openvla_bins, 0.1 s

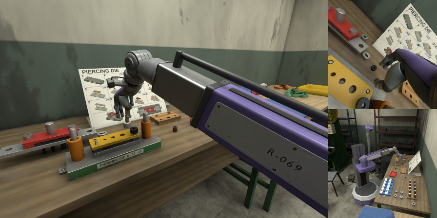R -154 29 583, 1 95 32, -64 -25 73, 42, tips 15 19 122, 24 76 123, 6 76 123, -9 31 79, -18 32 70. Base. Camera 323, 0 -95 -33

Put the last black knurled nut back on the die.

123 129 135 128 141 132 115 128 128 128 128 128 128 128 128 128 128 128 128 128 128 128 128 128 128
